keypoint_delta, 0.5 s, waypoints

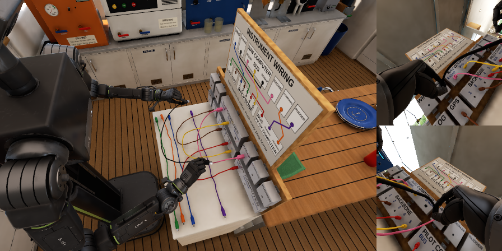R 57 693 303, 73 43 53, 22 -88 42, 3, tips 13 28 104, 18 50 106, 6 38 52, -8 36 47, -18 35 43. L -31 695 637, 89 43 -14, -39 88 27, 4, tips 14 -28 105, 13 -52 106, 5 -38 52, -8 -36 47, -18 -35 42. Base. Camera 1661, -1 82 58, 100 1 0

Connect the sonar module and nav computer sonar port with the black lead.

R570531547480423564472427549t503509497i496490497m500500500r500500500l501499501 L575529546512424434498428444t500487496i502512496m500500500r500501501l501501501 B500500500
